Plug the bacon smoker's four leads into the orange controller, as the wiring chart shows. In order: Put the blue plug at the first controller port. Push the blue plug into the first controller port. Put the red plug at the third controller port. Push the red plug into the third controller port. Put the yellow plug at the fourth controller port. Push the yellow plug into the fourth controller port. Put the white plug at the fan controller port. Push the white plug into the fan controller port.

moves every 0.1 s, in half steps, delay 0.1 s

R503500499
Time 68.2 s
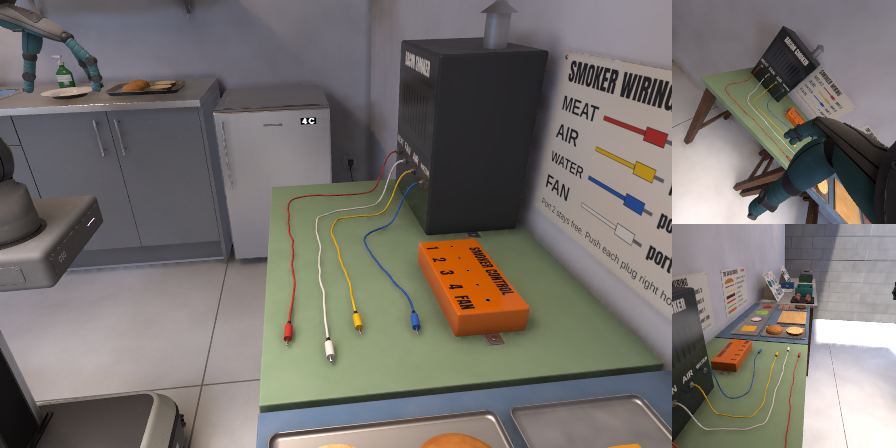C528 R398526424500600500599500513081t513490603i518589604m503590605e309502457

B503498500
B510494500
B520488499
B531482499
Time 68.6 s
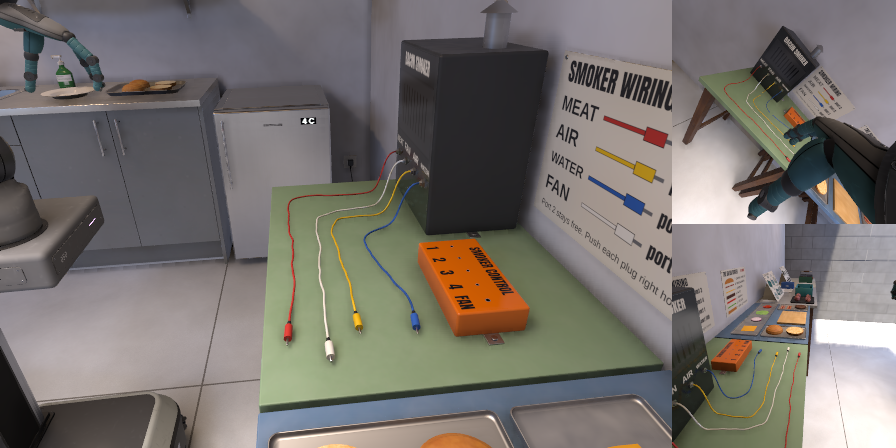C528 R402526423500600500599500513081t513490603i518589604m503590605e313501455

B541477499
B549472499
B556468499
B560466499
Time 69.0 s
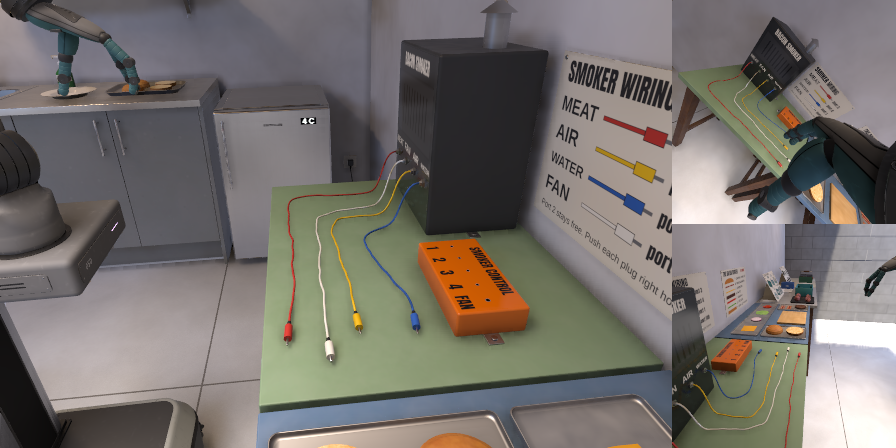C528 R421526414500600500599500512081t513490603i518589604m503590605e332501447

B562465498
B562464498
B561465498
B557467499
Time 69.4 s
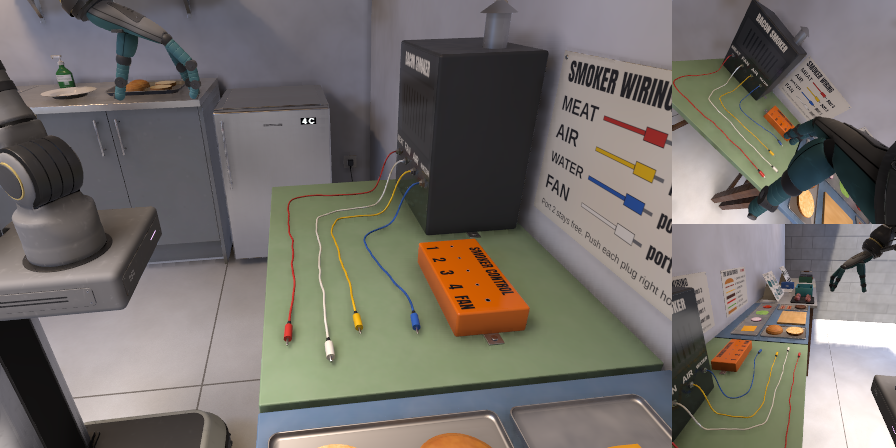C528 R447526403500600500599500512081t513490603i518589604m503590605e358502436

B552471499
B544475499
B535480499
B525485499
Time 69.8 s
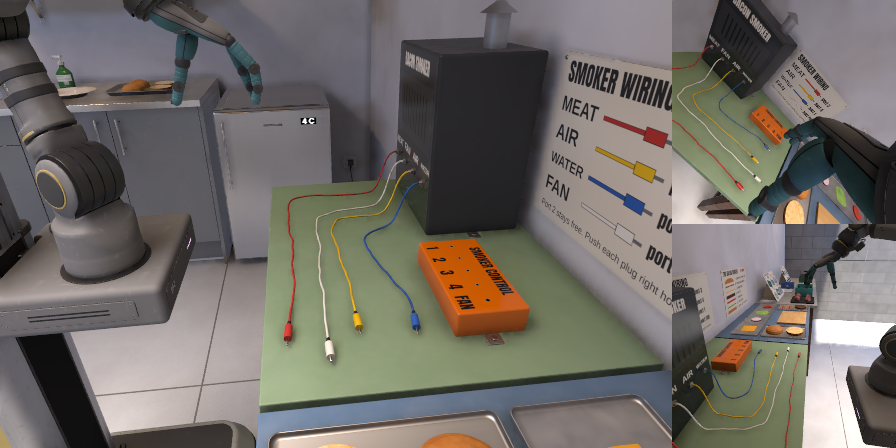C528 R466526395500600500599500512081t513490603i518589604m503590605e374502430

B514492500
hold
hold
hold
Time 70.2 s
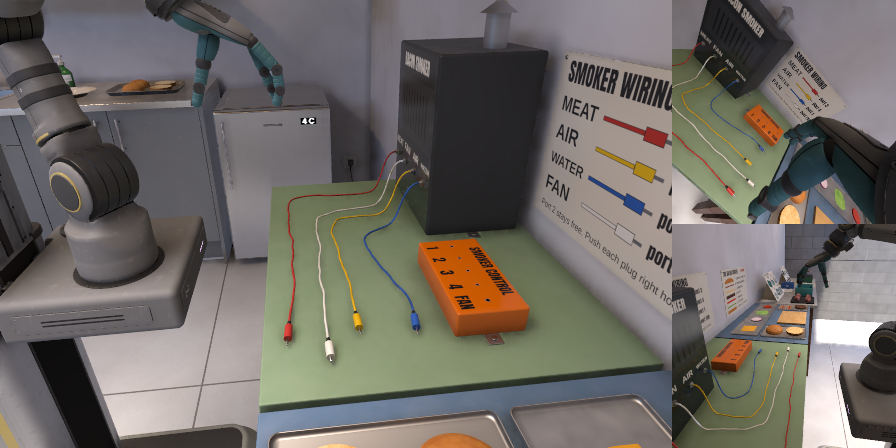C528 R471526393500600500599500512081t513490603i518589604m503590605e382502427

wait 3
Ri501500500
Rm501500500
Ri502500500m502500500
hold
hold
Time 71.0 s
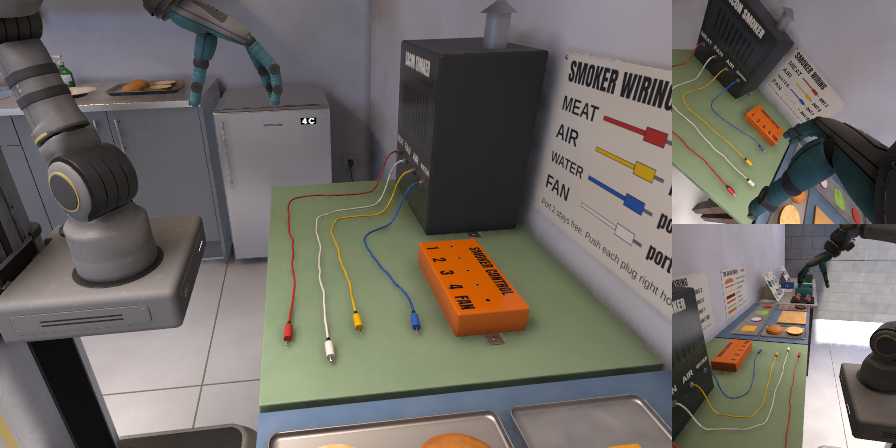C528 R470526393500600500599500512081t513490603i520589604m505590605e381502427

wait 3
R517516496t500505501i500492501m500494500
R532534495t500511501i500486501m500489500
R550556492t500512501i500486501m500488500
R563570491t500513500i500489500m500488500
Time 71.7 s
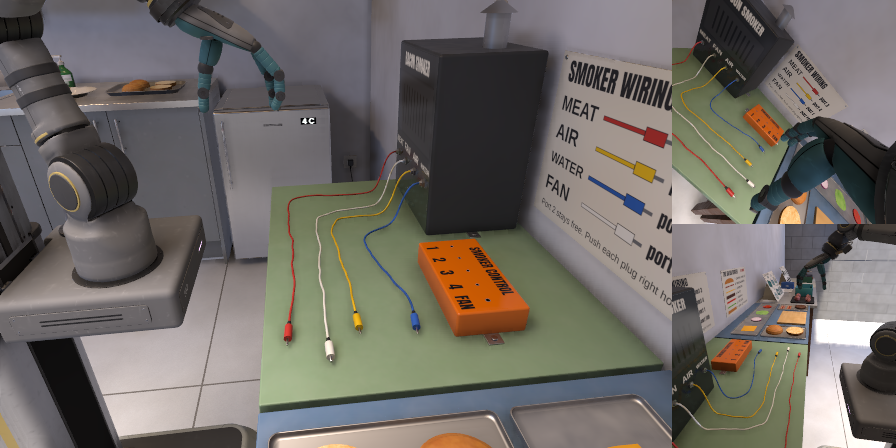C528 R474530392500600500599500512067t513499605i520577606m505580605e383501426

R573580490500502500500t500511500i500489500m500488500
R580584487t500512500i500489500m500488500
R582586487500504500500t500513500i500489500m500488500
R582588487500504500500t500511500i500495500m500489500
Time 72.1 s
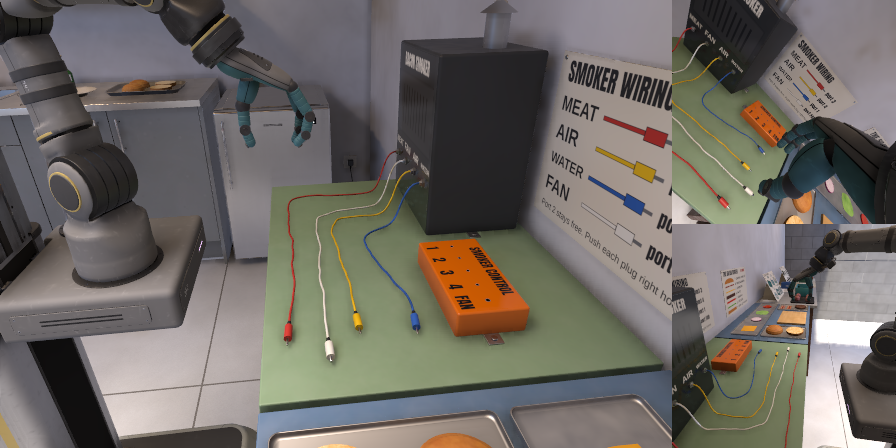C528 R485542391499600500599501511040t513512605i520564606m505566605e391498422

R581588488500504500500t500505500i500495500m500495500
R581588488499504497500t500503500m500496500
R582588487499506497500
R582588487t501510498i500494499m500494499
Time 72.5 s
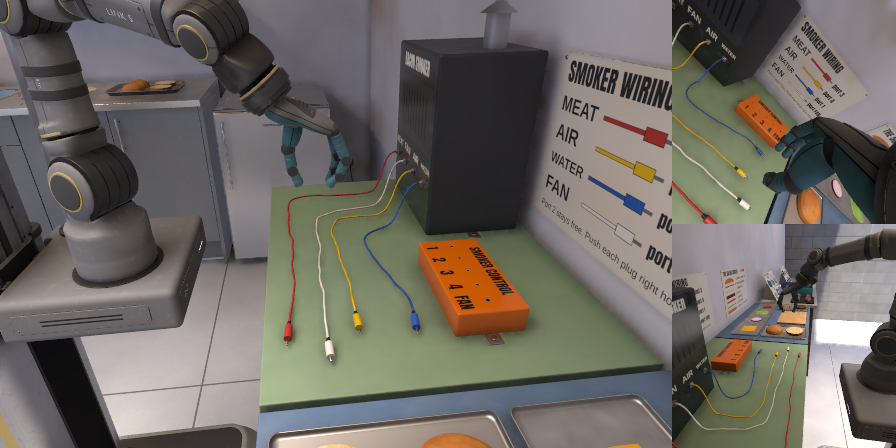C528 R497556389499600500600501509029t513518605i520559606m505560605e402497417

R584588488498506499500t500502499i500498499m500499499
R584588488500506500500t499500500i500501500m500501500
R582588487t499497501m500502501
R581588488501506498500
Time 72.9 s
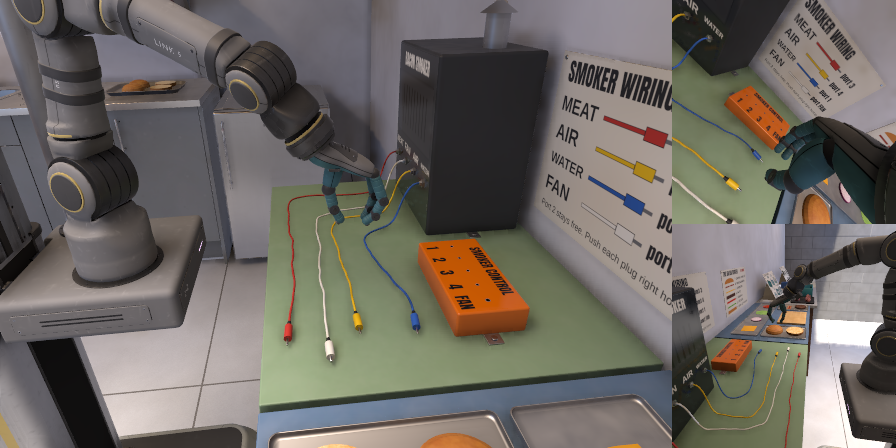C528 R510570387499600500600501506025t512521604i520558605m505559605e416498411

R581590488499506497500
R580590490499506497500
R577590488498506499500
R571588489498506499500
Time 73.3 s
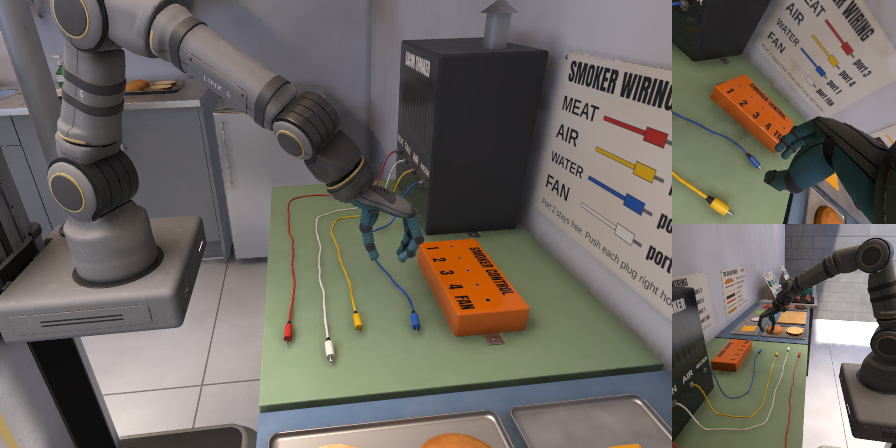C528 R522584385499600500600501503026t512520605i520559605m505559606e431503407

R559578490i500499500
R542566494499504497500
R527546496
R517530496501502498500
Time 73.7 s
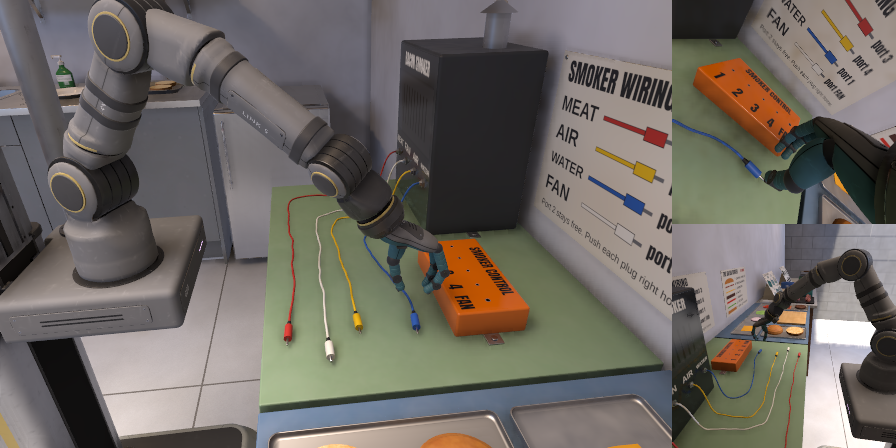C528 R530595384500600500600500501026t512520605i520558605m505559606e440509404

R509516497
hold
hold
hold
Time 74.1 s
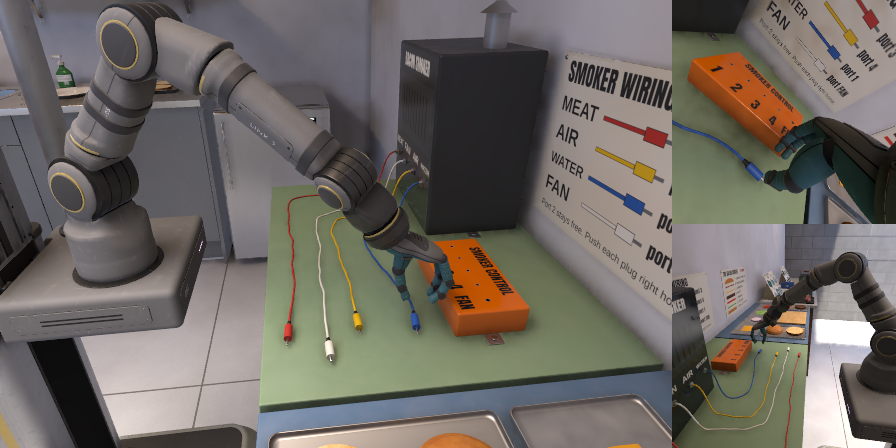C528 R531597384500600500600500500026t512520605i520558605m505559606e441510403

hold
R500518500500502500500
R501536503500504500500
R499552502
R501556503500504500500
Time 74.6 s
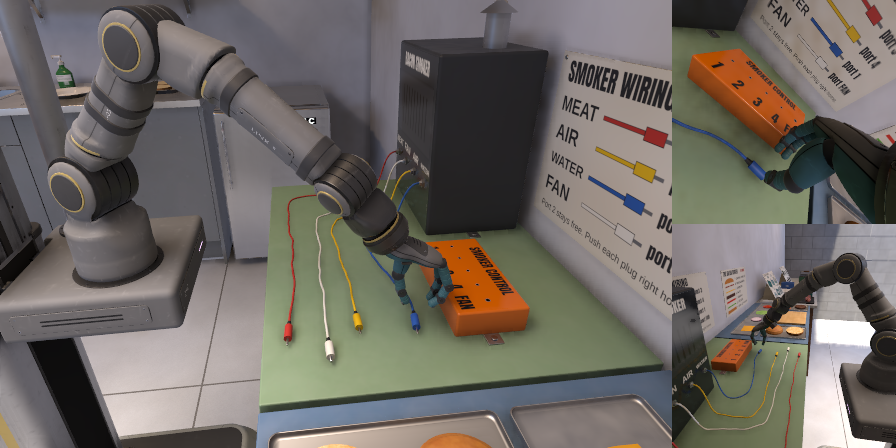C528 R531601384500600500600500499026t512520605i520558605m505559606e443511402

R500552500
R500544500
R500534500500502500500
R500522500
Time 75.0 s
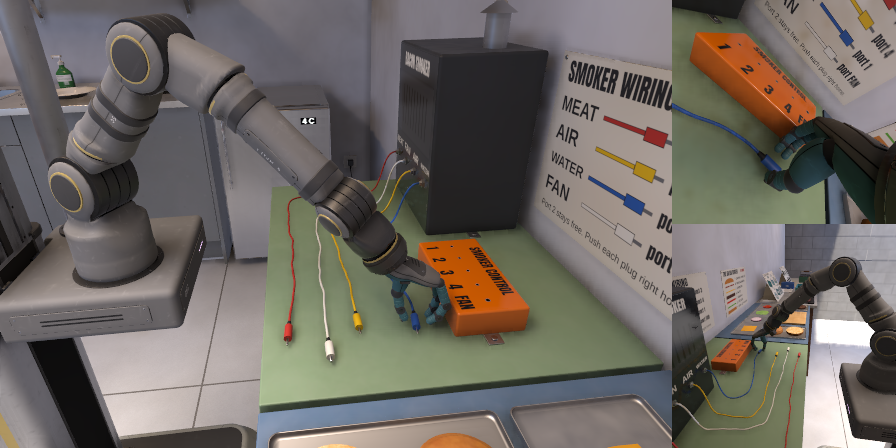C528 R531609384500600500600500498026t512520605i520558605m505559606e445514399

hold
R500506500
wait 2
Rt500503500i500497500m500497500
Rt500506500i500494500m500494500
hold
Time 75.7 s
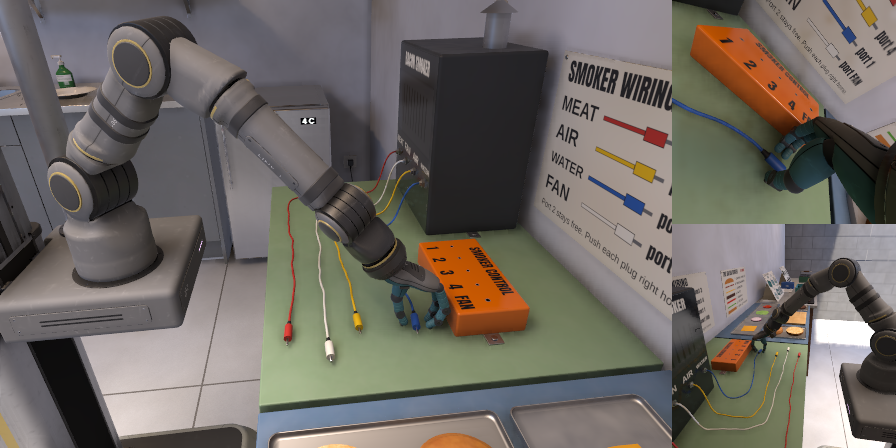C528 R531610384500600500600500497024t512520605i520557606m505558606e446515399

Rt500506500i500494500m500494500
Rt500507500i500494500m500494500
Rt500508500i500494500m500494500
Rt501509499i500494500m500494500
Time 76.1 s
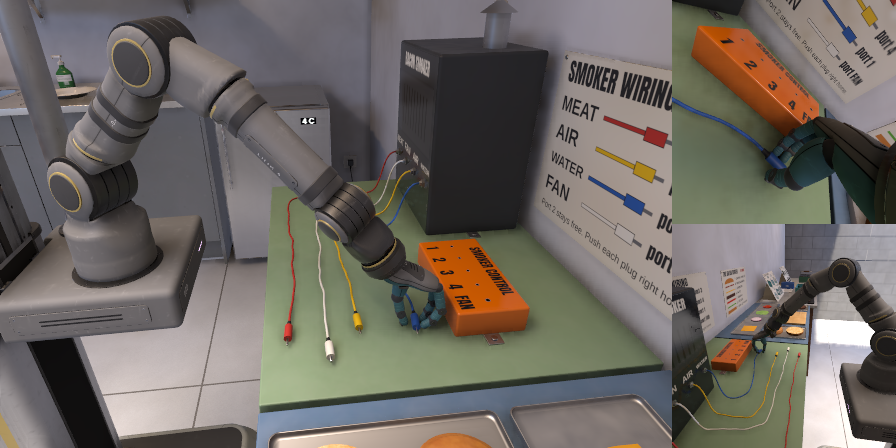C528 R531609384500600500600500497015t512522606i520550606m505550606e446514399

Rt501511499i500494500m500494500
Rt501512498i500494499m500494499
Rt501510498i499497499m500498499
Rt501514496i499496498m500497498
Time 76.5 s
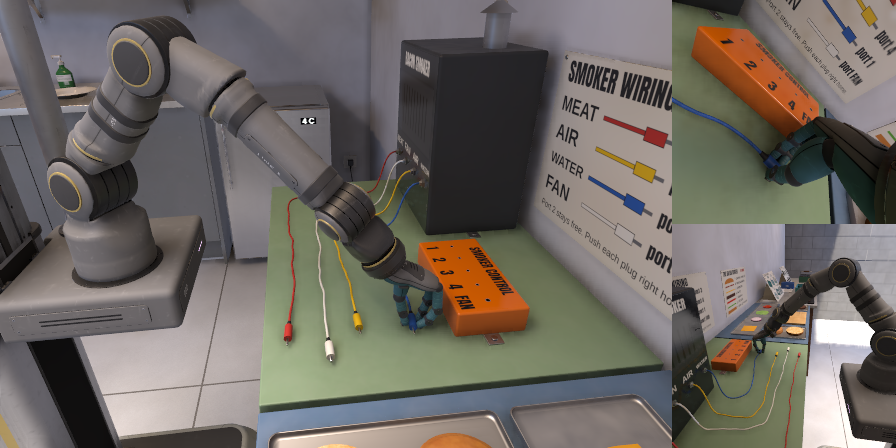C528 R531609384500600500600500497009t512524606i521545606m505545606e446514400

Rt502518494i498495497m499496496
R503506499
R503500499t502519494i498493497m499494497
R503490499t502518495i499493498m500494498
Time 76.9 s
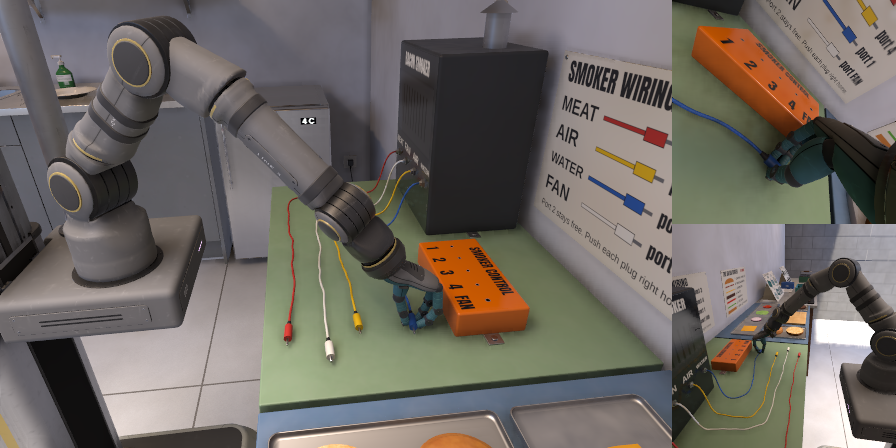C528 R531609384500600500600501497008t512525606i520545605m505546605e446514399

R505472503
R506448506499502497500
R510430518504512493500
R514420530510526485500
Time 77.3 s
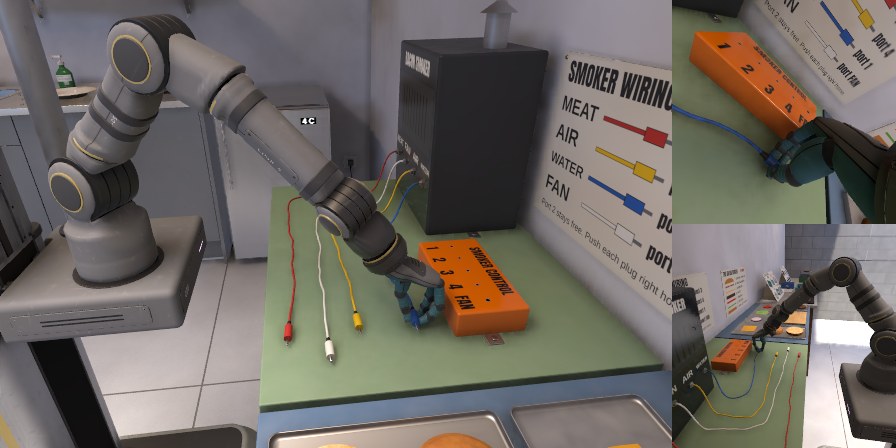C528 R531605385500600500600500497007t512526605i521546606m506547606e444512402

R519422541517542478500
R520430546524554470500
R521440549527560465500t502516495i497491496m499492496
R521450549529562462500
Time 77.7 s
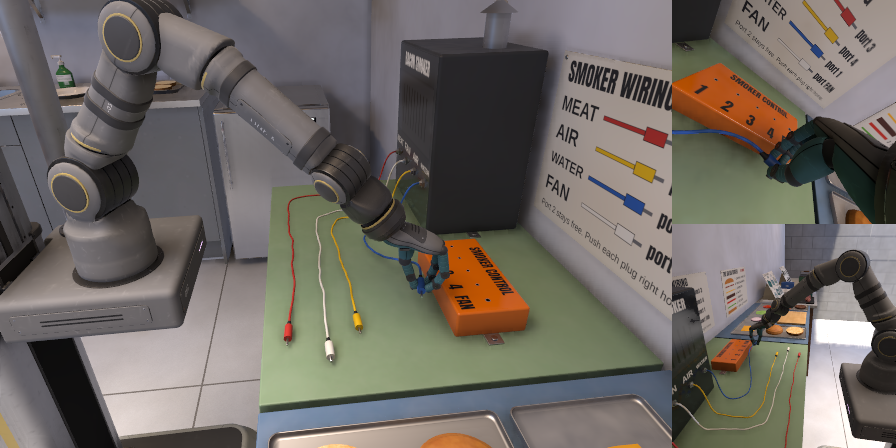C528 R535593391513599508596490475007t512526606i521546606m506547606e439507409

R521458549532560459500
R521464549534558458500
R521470549535556456500
R520474551537552455500
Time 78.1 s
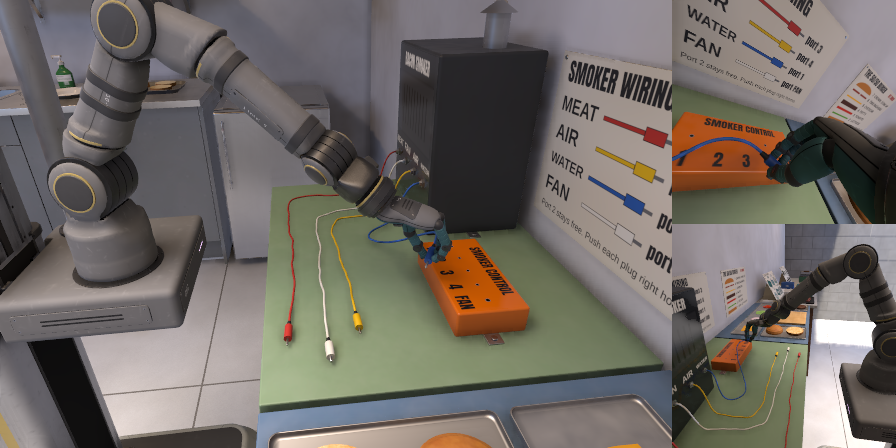C528 R539586399538591516579477443007t512526606i520545606m505546606e436505413

R520478551537548450500
R518482550538546448500
R521484549539542444500
R520488546540538442500
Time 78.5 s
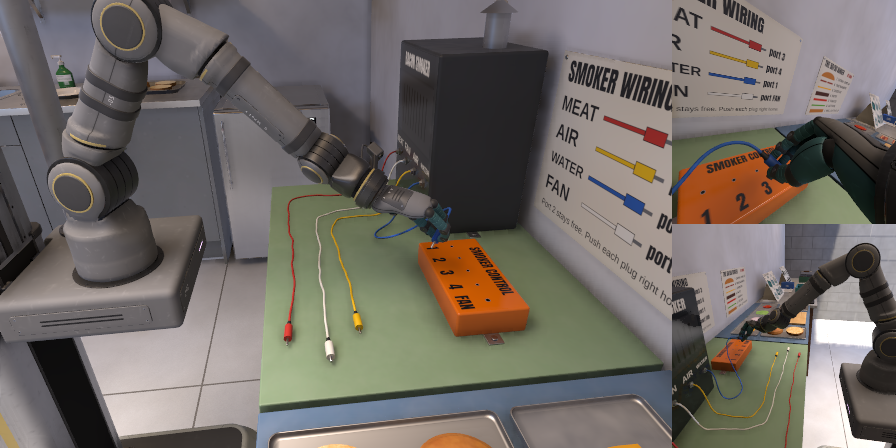C528 R542582407564574519554474420007t512526606i520545606m505546606e438506413

R522492547541534441500
R520496546542530439500
R520498546542528439500
R521502545542524439500
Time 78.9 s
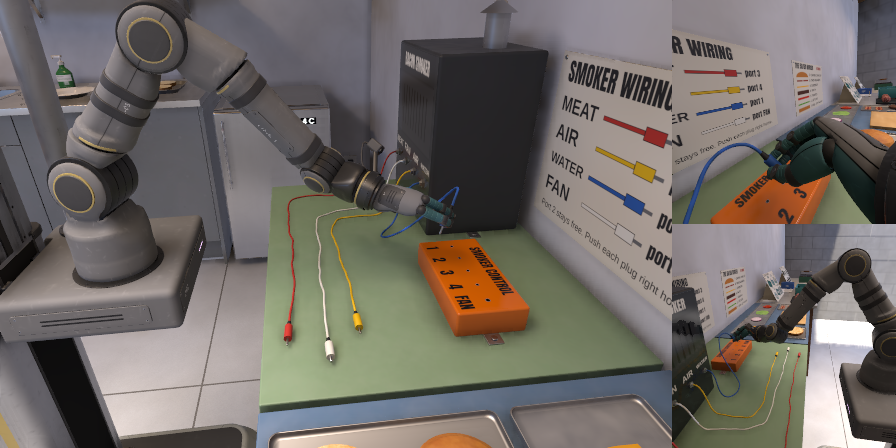C528 R546580414587546518530480407007t512526605i520545606m505546606e445511415

R521506542541522441500
R519510536539518444500
R516514530529514455500
R514516523521508468500
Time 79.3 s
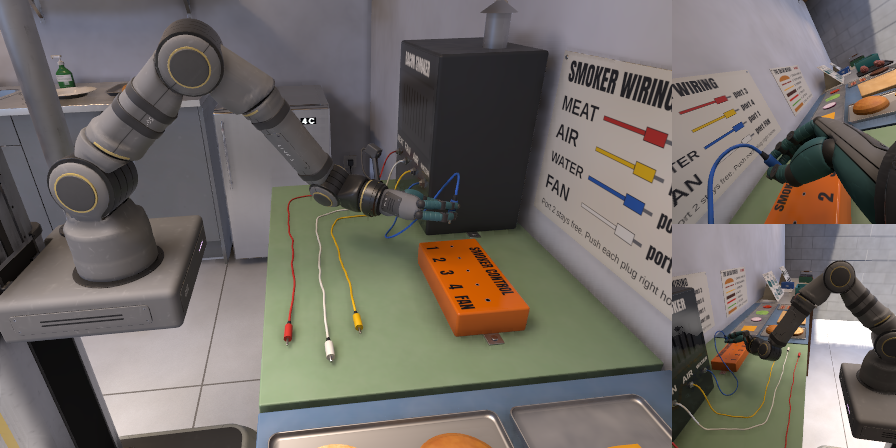C528 R550580420598513514515494401007t512526605i520545606m505546606e455520417

R511514516513504480500
R508510510508502488500
R504506505
hold
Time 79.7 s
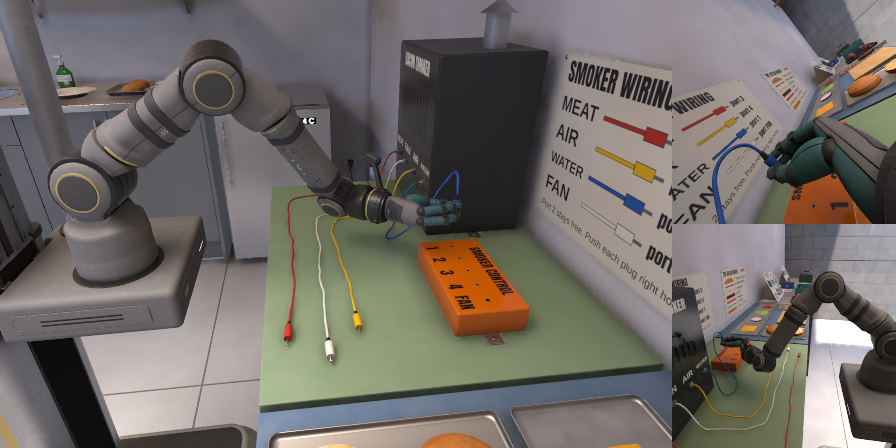C528 R552582423599501512512500401007t512526605i520545606m505546606e458525419

hold
hold
R501500498t504516495i498492497m499492496
hold
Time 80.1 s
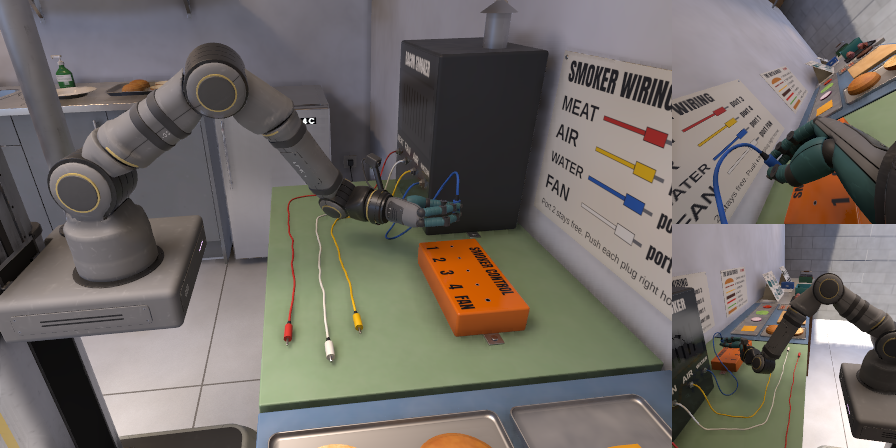C528 R552582423599500512512500401007t512526606i520545606m505546606e458525419

hold
hold
hold
hold
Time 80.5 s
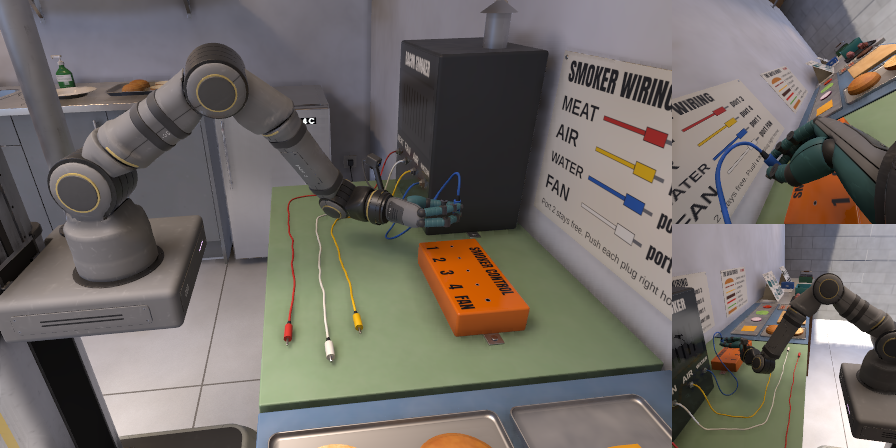C528 R552582423599500512512500401007t513526606i520546606m505546605e458525419

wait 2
R499514497
R498530496
R498544496502500501500
R498550496
R498546496
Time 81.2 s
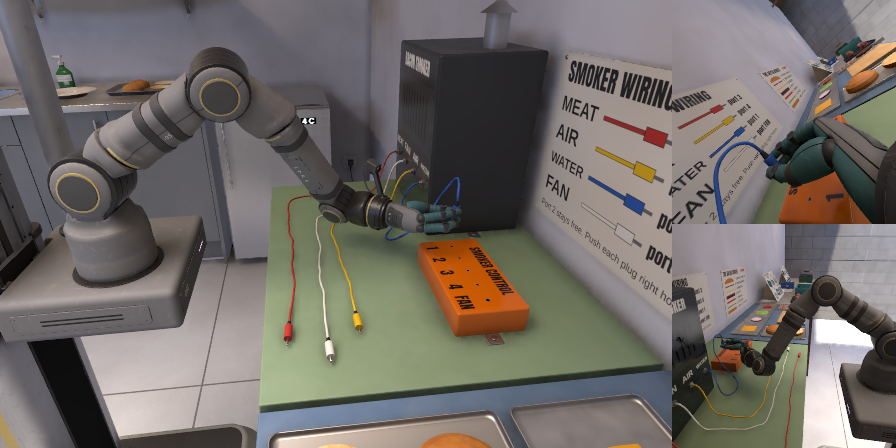C528 R552586423599500512512500401007t513526606i520546606m505546605e460529419

R498542496t502516496
R499532497
R501524498
R500516500
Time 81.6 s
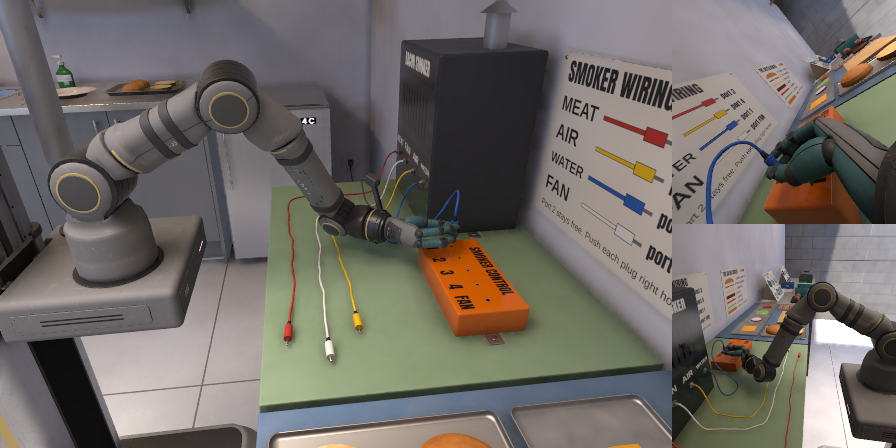C528 R551593423599501511511500401007t513526606i520546606m505546605e462533420

R500512500
R500510500
R500510500
hold
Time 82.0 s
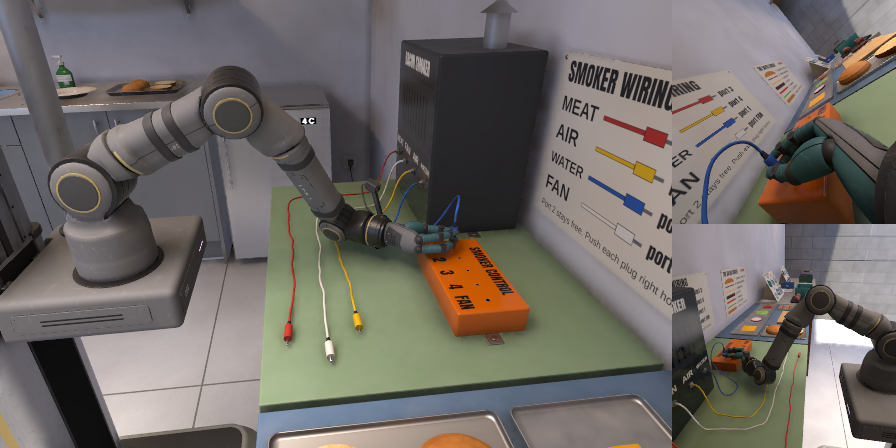C528 R551595423599501512511500401007t513526606i520546606m505546605e463534420

R498504499t501517495m500493497
hold
hold
R501502498
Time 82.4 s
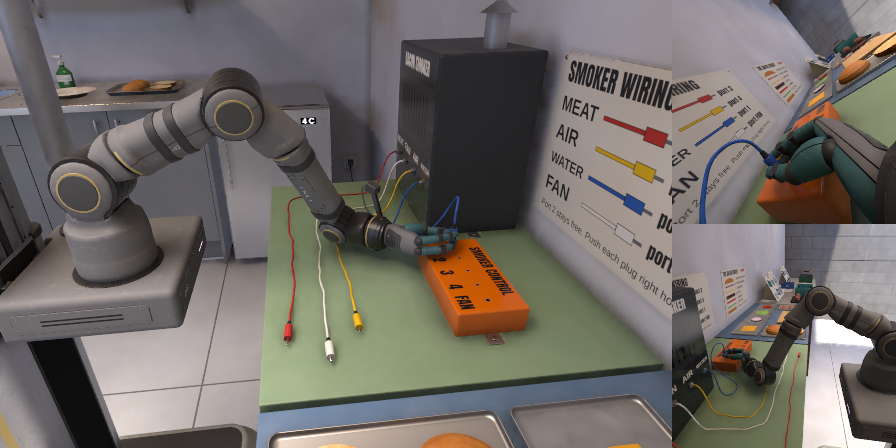C528 R551595423599500512512500401007t513526606i520546606m506546606e463534420

hold
R501504498t501521493i497489496m499491496
R500508500t501522492m499491495
R499512502
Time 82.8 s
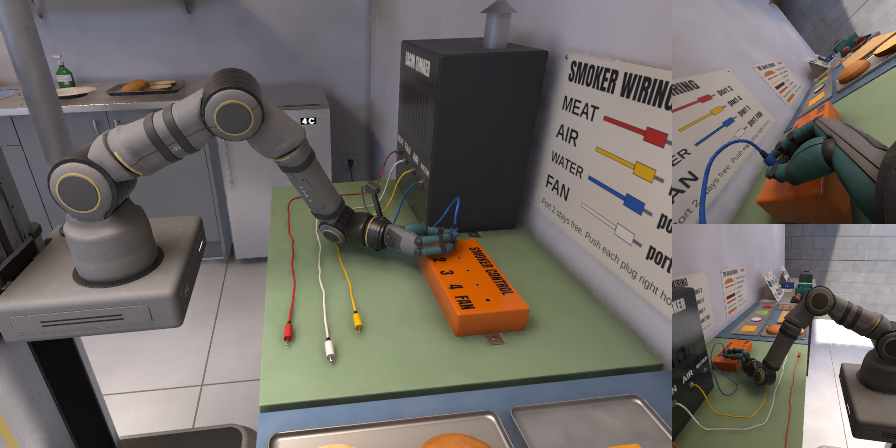C528 R551596423599500512512500401007t513526606i520546606m506546606e463535420

R499514502
R500514500
hold
hold
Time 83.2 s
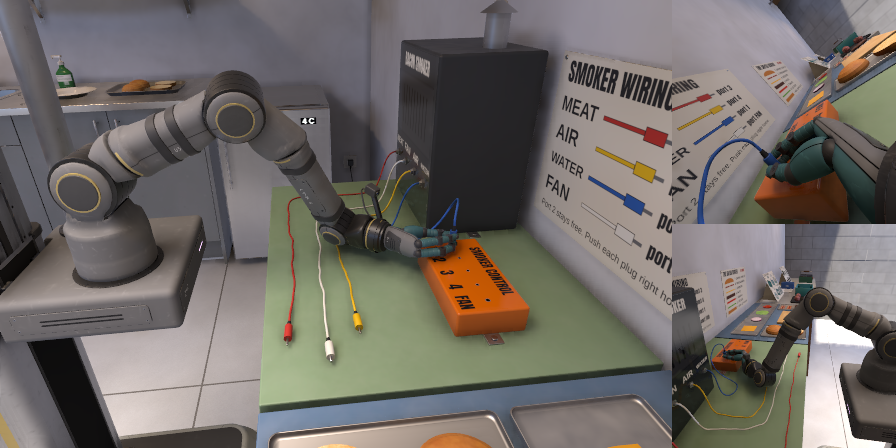C528 R551597423599500511511500401007t514527606i520546606m506546606e464536420

hold
R500504500t500516495i498490496m499493496
R500502500t500505499i499497499m500497499
R500500500t500499500i500501500m500501500
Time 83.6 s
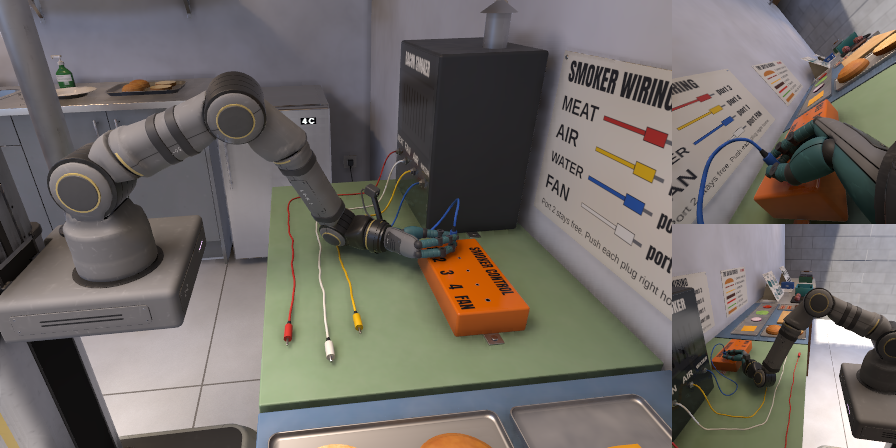C528 R551597423599500512512500401007t514526606i521546606m506546606e464536420

Rt500499500m500501500
R500498500t500499500i500502500m500502500
R498496499t500498500i500502500m500502500
R482486495t499496499i500508500m500506499
R463474491499500502500t499492498i499511499m500510499
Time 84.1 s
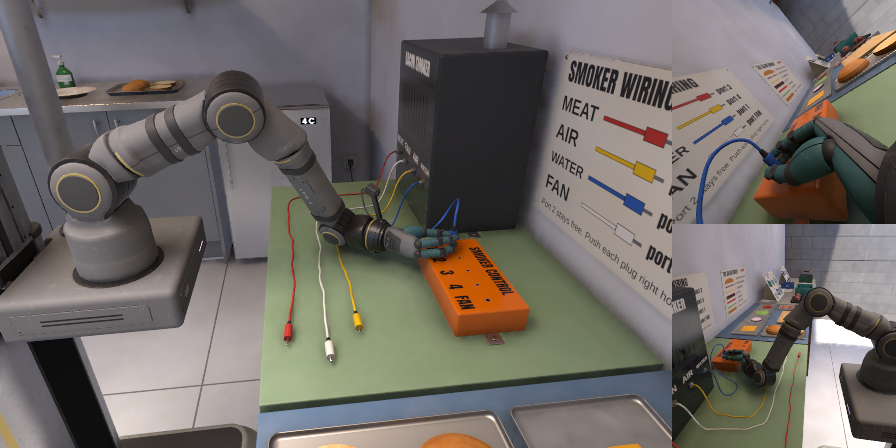C528 R551597423599501512512500401013t514524606i521549606m506549606e463535420

R455460488492494509500t499495499m499509500
R462454485481486521500t499498499i499505499m499506500
R476456485468476534500
R490460486460468543500
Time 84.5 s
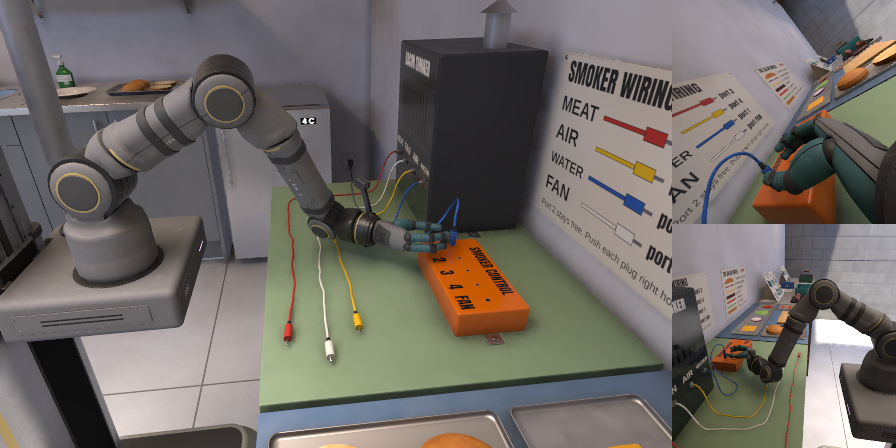C528 R545591421599507515516496401027t513519605i520559605m505558605e458524418

R499466490454462549500t500501500
R505470489451460549500
R508474491450458551500
R510478492450456551500
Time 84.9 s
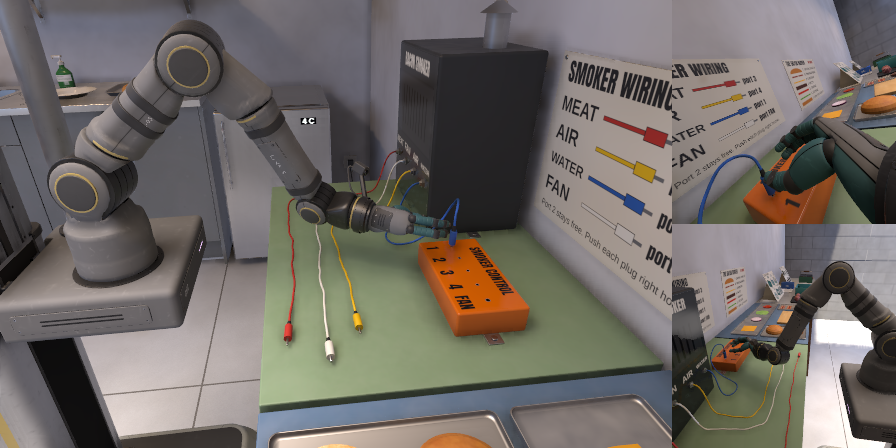C528 R545587420589536528537480409027t513520604i520559605m505559605e448514416

R513478494451454549500
R515480495452452548500
R517482496452452545500
R517484496452450545500
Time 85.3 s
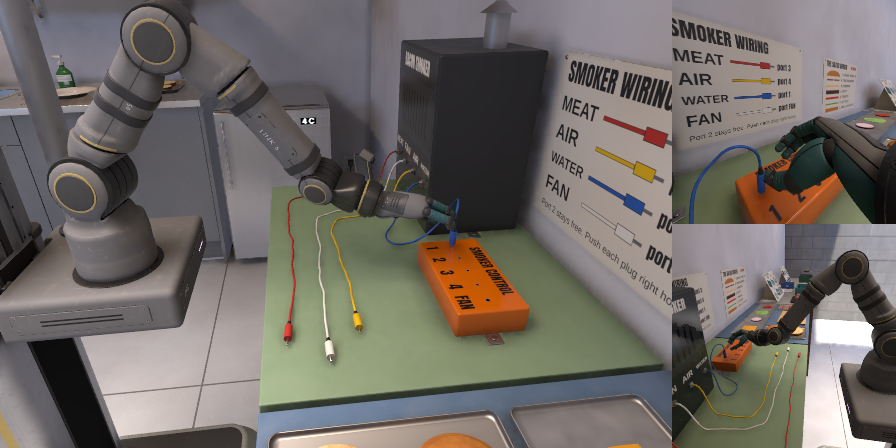C528 R546585420567565534564471429026t513520604i520559605m505559605e441508414

R517486499453450543500
R519488500453448543500
R519490503454446542500
R519494503454446542500
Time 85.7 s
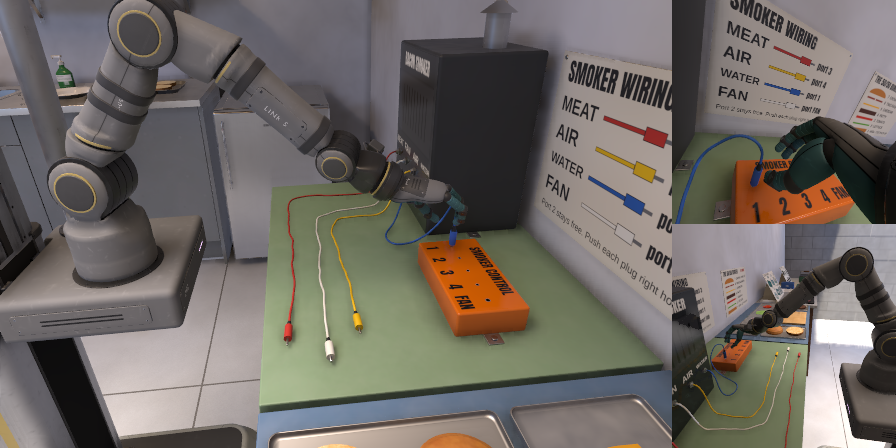C528 R548584420541587529586474456026t513520604i520559605m505559605e441508414

R521496504455444540500
R522500507454444537500
R521504509457444537500
R520512513462450533500
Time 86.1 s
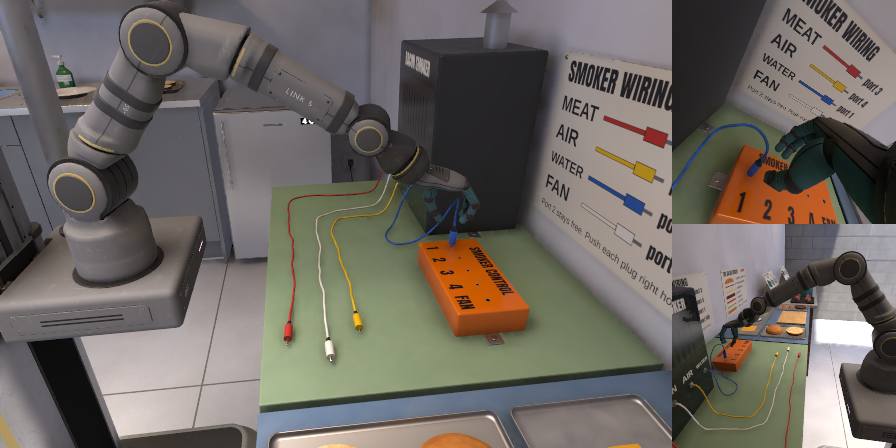C528 R551584420515598514599487490026t513520604i520559605m505559605e446512412

R516522515473464523500
R513534520484478514500
R510532518
R506526513
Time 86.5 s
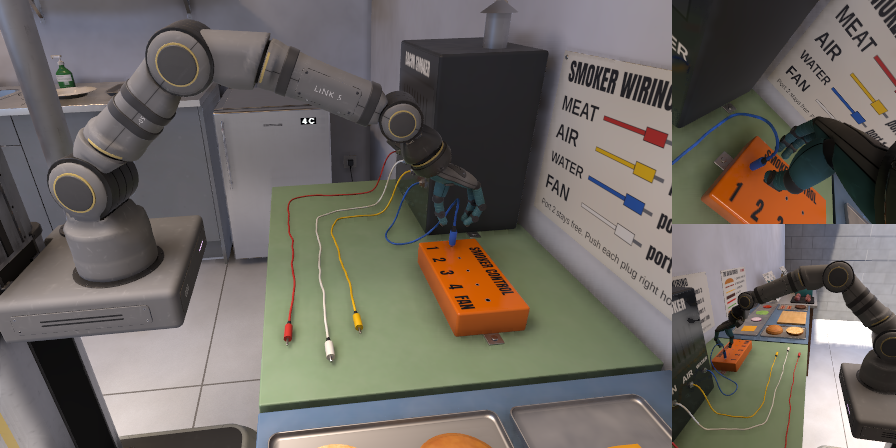C528 R553587422500600501599500510026t513520604i520559605m505559605e452518413

R503514507
R501508503500500500500
hold
hold
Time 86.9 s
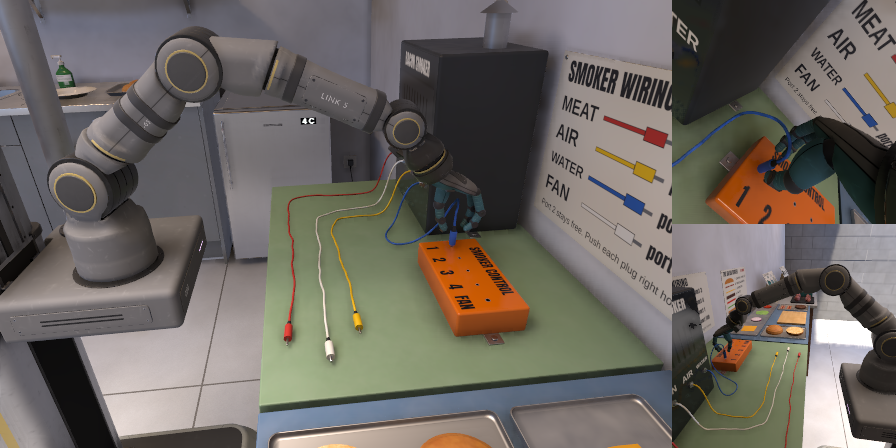C528 R553590423500600500599500511026t513520604i520559605m505559605e453519414

R500500500
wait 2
Rt500505500i500495500m500495500
hold
Rm500495500
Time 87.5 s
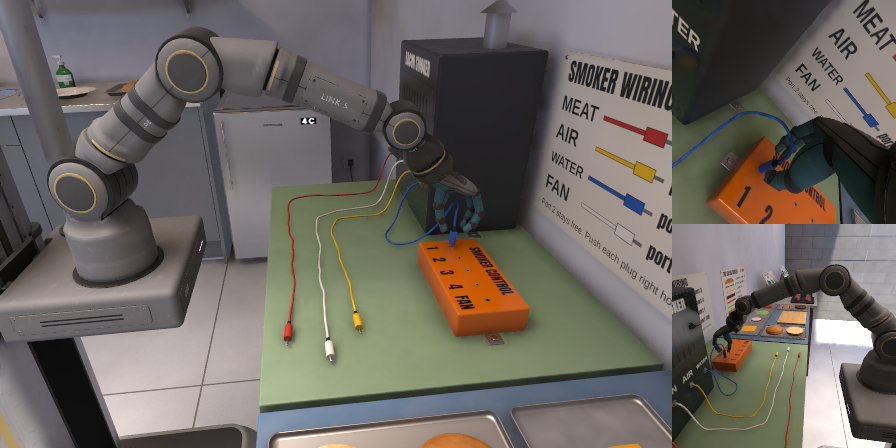C528 R553590424500600500599500511020t513523604i520556605m505556605e453519414

Rt500504500i500495500m500495500
Rt500504500i500495500m500495500
Rt500504500i500495500m500495500
Rt500504500i500495500m500495500
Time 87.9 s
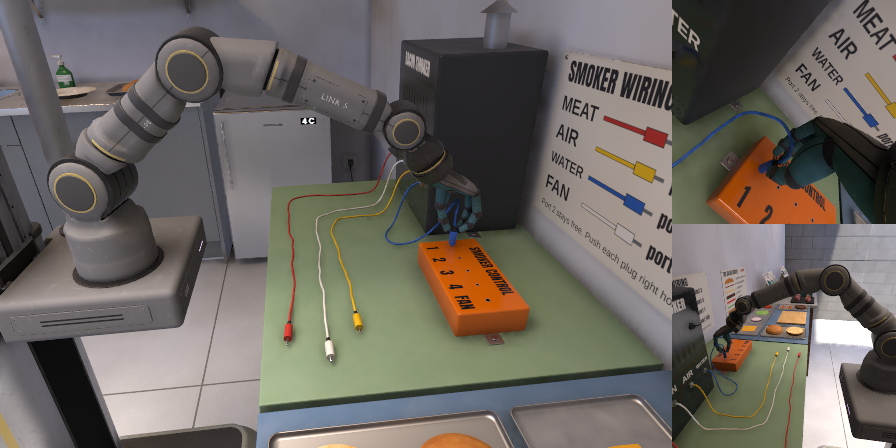C528 R553590424500600500599500511010t513527604i520550605m505550605e453519414

Rt500504500i500495500m500495500
Rt500504500i500495500m500495500
Rt500505500i500494500m500495500
Rt500502500i500496500m500499500
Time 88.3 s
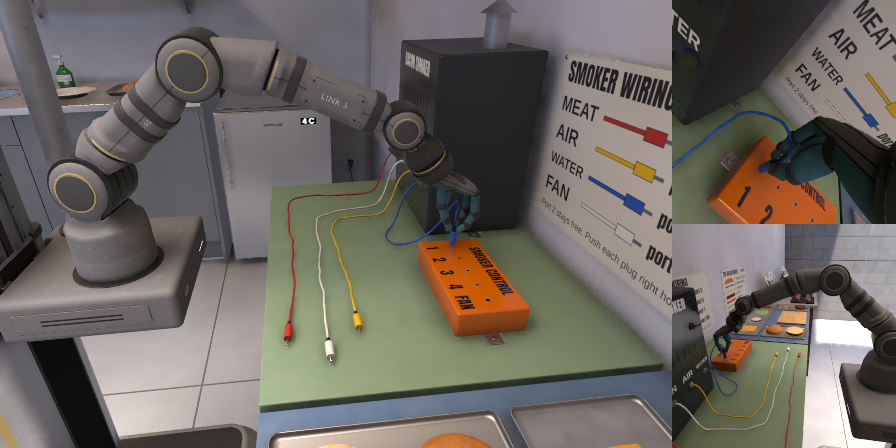C528 R553590424500600500599500511002t513531605i520545606m505545606e453519414

Rt500504498i500498498m500498498
R500500500t500508497i499497498m500496497
Rt500510497i499495498m500493498
R500500500
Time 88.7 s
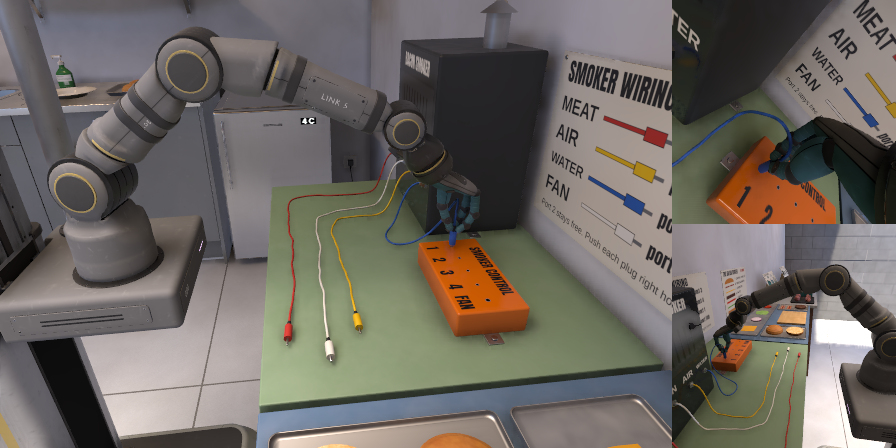C528 R553590424500600500599500511000t513532604i520544605m506545606e453519414

R497502501
R497508501t500510497m499494497
R497514501t500511496i498495498m499493496
R497520501t500512496i498494498
